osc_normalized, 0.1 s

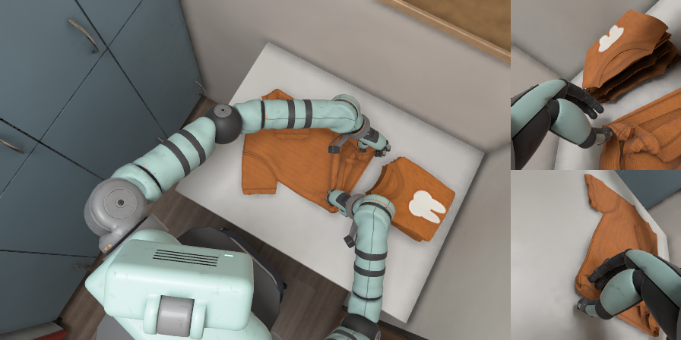R 447 -93 27, 5 -20 -98, 9 98 -20, 26, tips 13 20 104, 18 59 105, 3 58 105. L 620 -56 49, 4 -12 -99, -45 88 -12, 23, tips 13 -22 104, 18 -58 105, 4 -58 105. Base. Camera 174 -37 1146, 17 16 -97, 68 -74 0

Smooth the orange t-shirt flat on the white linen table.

[0.003, -0.014, 0.019, 0.000, 0.000, 0.000, 0.35, 0.000, 0.000, 0.000, 0.000, 0.000, 0.000, 0.000, 0.000, 0.000, -0.012, 0.007, 0.055, 0.015, -0.002, 0.011, 0.31, 0.000, 0.000, 0.000, 0.000, 0.000, 0.000, 0.000, 0.000, 0.000, 0.000, 0.000, 0.000]
